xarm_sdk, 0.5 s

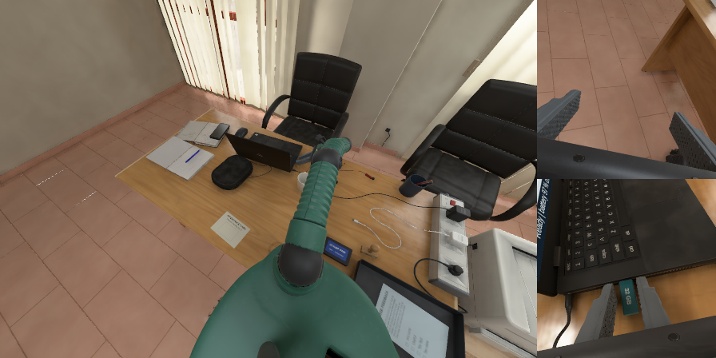R 291 -758 23, 70 9 -71, 13 -99 1, 27. L 332 499 193, 63 -42 -66, -42 -89 17, 110. Base. Head -58 53. Camera 71 -65 772, 32 -51 -80, -85 -53 0
right.set_servo_cartesian([290.7, -758.2, 22.6, 179.5, -45.1, 8.0])
right.set_gripper_position(207)
left.set_servo_cartesian([332.3, 498.8, 192.9, 165.9, -47.2, -14.7])
left.set_gripper_position(850)
base.move(0.0, 0.0, 0.0)
head.move(-58.1, 52.6)

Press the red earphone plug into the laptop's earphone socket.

right.set_servo_cartesian([275.6, -748.9, 59.8, 180.2, -38.1, 5.6])
left.set_servo_cartesian([332.3, 498.7, 193.1, 165.9, -47.2, -14.6])
base.move(0.0, -0.2, 0.0)
